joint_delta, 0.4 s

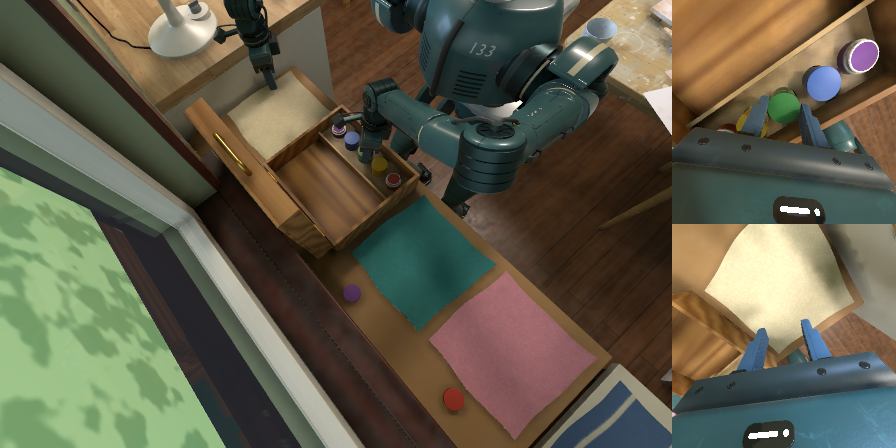R joints 134 70 -126 112 -75 91 -114, 394 -350 156, -1 -1 -100, -48 -87 1, 47. L joints 113 5 -111 116 -86 59 -117, 321 -54 62, 12 -12 -99, -71 -70 0, 42. Torso joints 263. Base. Camera 635 324 829, -14 -33 -93, -77 63 -10

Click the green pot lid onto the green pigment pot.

L497498497500495499503491 B500500500
